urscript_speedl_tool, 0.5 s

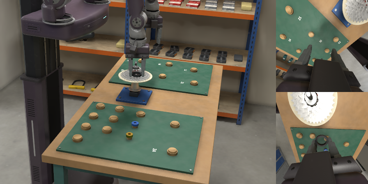R 21 632 1539, 1 100 0, 100 -1 0, 40. L 86 596 1860, 1 100 0, -96 1 -26, 67. Base. Camera 793, 2 42 91, 100 -4 0

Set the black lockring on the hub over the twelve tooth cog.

speedl(in_tool([0.097, -0.010, -0.062, 0.01, -0.01, 0.68]), a=5) # right
rq_move(174) # right
speedl(in_tool([0.000, -0.001, 0.000, 0.00, 0.00, 0.00]), a=5) # left
rq_move(73) # left
set_base([0.000, 0.000, 0.000])
